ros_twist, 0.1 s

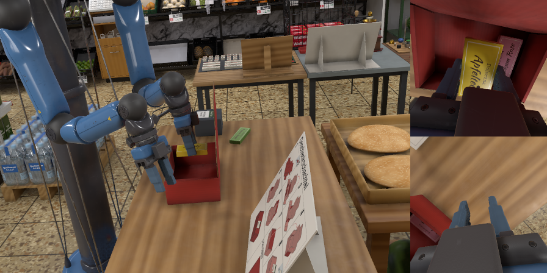R 556 -159 950, 34 1 -94, 4 -100 0, 34. L 441 83 928, 12 10 -99, 62 -78 0, 54. Base. Camera 1337 -855 1538, -61 68 -41, 77 63 -10

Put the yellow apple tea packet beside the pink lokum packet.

right_twist: {linear: {x: 0.000, y: 0.000, z: 0.000}, angular: {x: 0.00, y: 0.00, z: 0.00}}
right_gripper: {position: 0.034}
left_twist: {linear: {x: 0.030, y: 0.022, z: -0.131}, angular: {x: 0.00, y: 0.00, z: 0.00}}
left_gripper: {position: 0.052}
cmd_vel: {linear: {x: 0.000, y: 0.000}, angular: {z: 0.00}}
